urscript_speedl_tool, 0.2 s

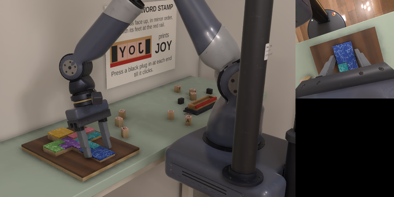R -130 461 936, 24 95 -21, -65 0 -76, 60. Camera 496, 0 32 95, 100 -1 0

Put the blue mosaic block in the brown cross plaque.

speedl(in_tool([0.005, 0.001, -0.006, 0.00, 0.00, 0.00]), a=5)
rq_move(95)
